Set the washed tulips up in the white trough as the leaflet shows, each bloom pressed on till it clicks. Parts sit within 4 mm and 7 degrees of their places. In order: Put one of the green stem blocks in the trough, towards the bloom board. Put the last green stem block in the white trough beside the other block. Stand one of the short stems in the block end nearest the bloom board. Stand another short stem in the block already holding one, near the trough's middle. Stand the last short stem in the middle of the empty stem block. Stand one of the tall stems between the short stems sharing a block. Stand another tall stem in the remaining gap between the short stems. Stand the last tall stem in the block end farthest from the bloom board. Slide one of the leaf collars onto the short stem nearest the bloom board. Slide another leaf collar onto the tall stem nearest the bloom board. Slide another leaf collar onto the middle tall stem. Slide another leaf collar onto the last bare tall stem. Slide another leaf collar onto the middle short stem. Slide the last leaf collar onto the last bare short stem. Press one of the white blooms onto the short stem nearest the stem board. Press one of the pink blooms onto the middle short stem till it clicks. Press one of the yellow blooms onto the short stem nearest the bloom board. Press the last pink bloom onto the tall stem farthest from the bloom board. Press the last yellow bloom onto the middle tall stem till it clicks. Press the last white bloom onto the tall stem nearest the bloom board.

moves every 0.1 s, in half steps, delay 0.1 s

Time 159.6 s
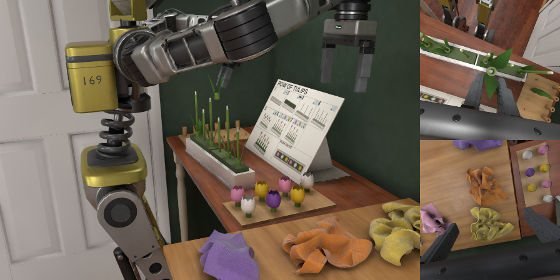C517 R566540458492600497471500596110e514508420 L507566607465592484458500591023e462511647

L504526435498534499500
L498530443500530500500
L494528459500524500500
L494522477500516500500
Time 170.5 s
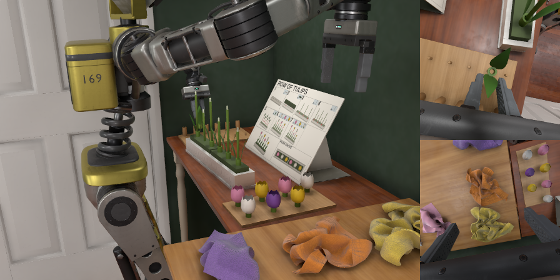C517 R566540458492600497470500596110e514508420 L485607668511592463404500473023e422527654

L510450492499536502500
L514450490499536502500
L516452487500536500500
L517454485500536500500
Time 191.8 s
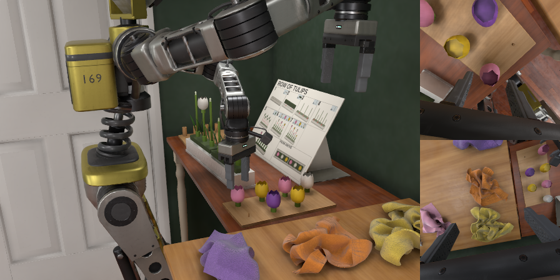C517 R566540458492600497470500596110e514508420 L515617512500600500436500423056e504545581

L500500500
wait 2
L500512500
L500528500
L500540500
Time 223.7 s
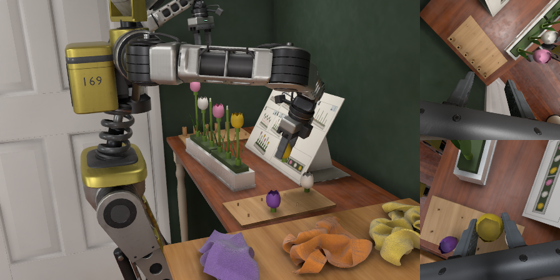C517 R548603536471593524563500577038e538530458 L492540668507600495440500420052e427519654

R456454589502498501500
R453454587e505474567
R451454585500498500500
R448454583
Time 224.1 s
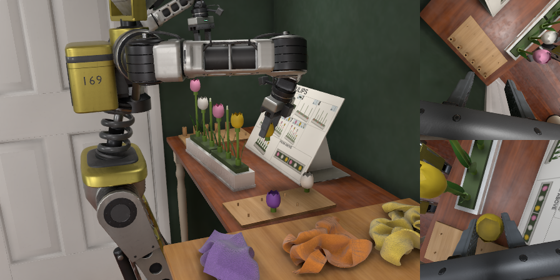C517 R538593556470593524562500578038e540525473 L493540668507600495440500420052e427519654

R445454581
R443454580501498498500
R441454579
R438454576502498501500
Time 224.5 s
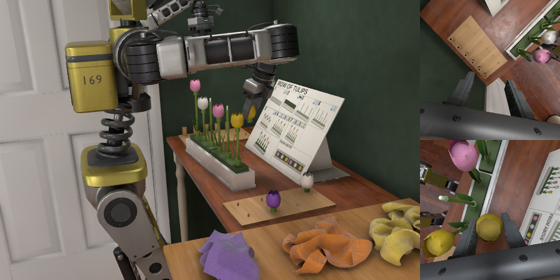C517 R526583574471593523561500579038e538520488 L492540668507600495440500420052e427518654

R435454574
R431456569
R428456562500498500500
R431460555e465472558
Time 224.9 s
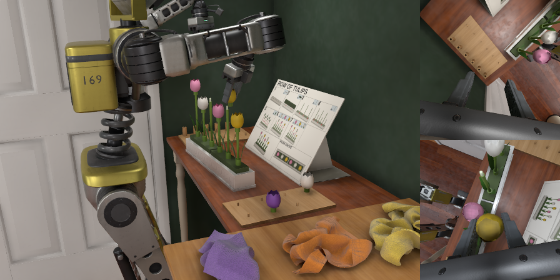C517 R511573590470593523561500579038e533516504 L492540668507600495440500420052e427518654

R445470538
R461480522
R480490508
hold
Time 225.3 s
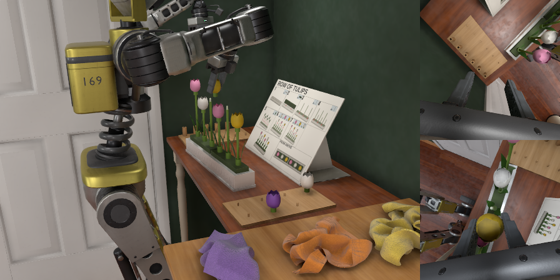C517 R500567597470593523560500580038e527511513 L492540668507600495440500420052e427519654

R500500500
hold
hold
R491502513
R481506524
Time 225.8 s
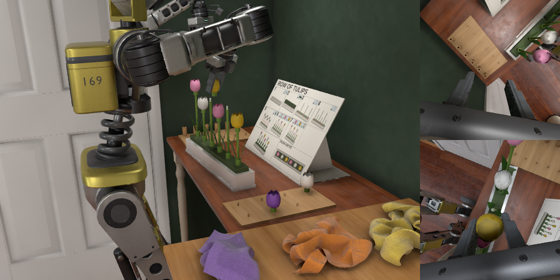C517 R499567598470592523560500580038e527511514 L493540668507600495440500420052e427519654

R481510524
R489512517
R494516508
R499516502
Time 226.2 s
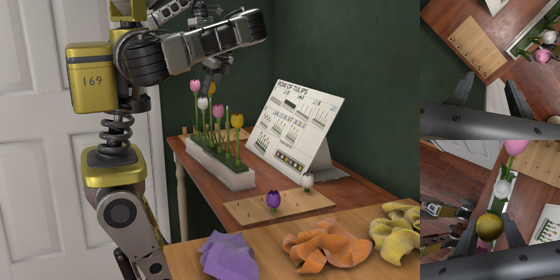C517 R496569602470593523560500580038e524512518 L492540668507600495440500420052e427519654

R498510499
hold
hold
hold
R502506501
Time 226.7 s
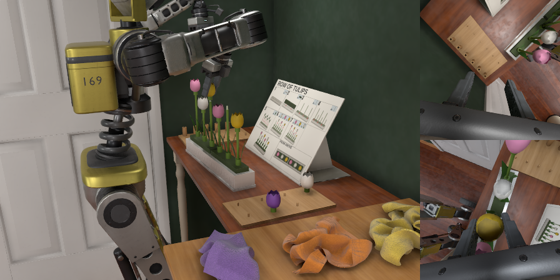C517 R496571602470593523560500580038e524513519 L492540668507600495440500420052e427519654

R502512501
R500514500
R498514499
R499520497
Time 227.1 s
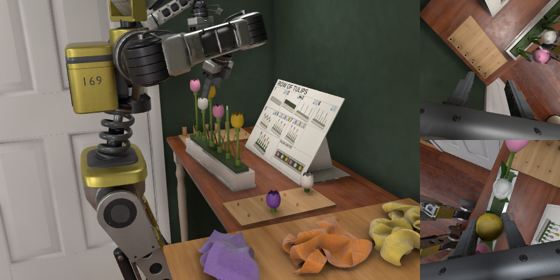C517 R496572602470592523560500580038e524514519 L492540668507600495440500420052e427519654

R501524498
R501524498
hold
hold
R501518498
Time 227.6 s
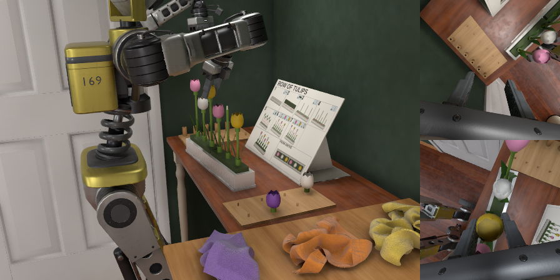C517 R496572602469592524560499580038e524514518 L492540668507600495440500420052e427519654

R501512498
R500506500
R498502499498498499514
R498500499
hold
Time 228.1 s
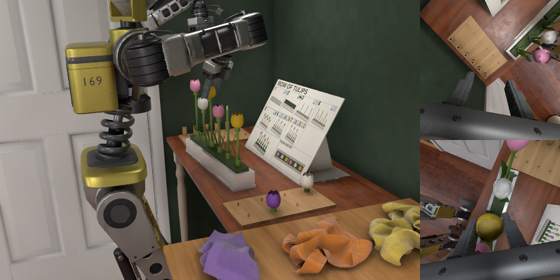C517 R496572602470592523560500580052e524514519 L492540668507600495440500420052e427519654

hold
hold
hold
hold
R500480500
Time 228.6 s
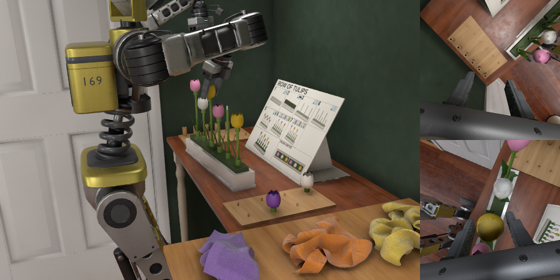C517 R496572602470593523560500580052e524514519 L492540668507600495440500420052e427519654

R500460500
R503442499500502500500
R508436498498506499500
R530458489498512499500
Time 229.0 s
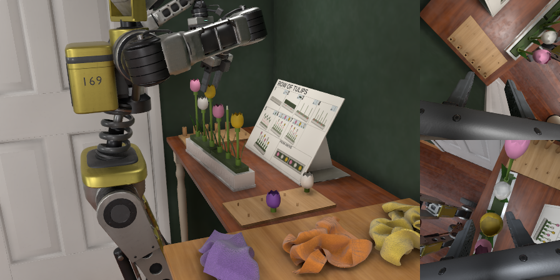C517 R496564602470593523560500580052e523510518 L492540668507600495440500420052e427519654

R553492478497516501500
R574520466496522499500
R584538455494526498504
R583548450494528498500
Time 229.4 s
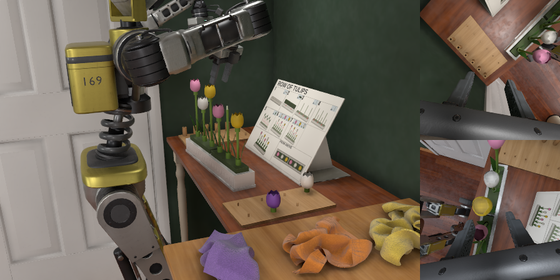C517 R507561598474593524570501572052e527508512 L492540668507600495440500420052e427519654

R579550448494528498500e527506446
R577552444495528497500
R574552441495528497500
R572554440494528498500
